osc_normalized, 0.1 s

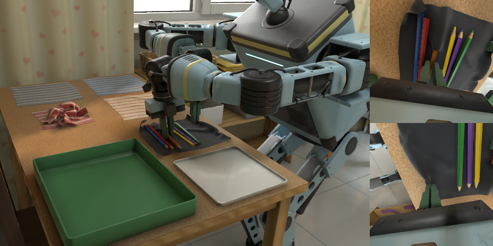R 361 -111 17, 0 2 -100, 100 -2 0, 2. L 502 -49 18, -13 2 -99, -99 8 13, 10. Base. Camera 1028 847 506, -50 -77 -40, -85 53 5

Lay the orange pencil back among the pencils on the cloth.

[0.000, 0.000, 0.000, 0.000, 0.000, 0.000, 0.91, 0.003, 0.019, 0.000, 0.000, 0.000, 0.000, 0.87, 0.000, 0.000, 0.000]
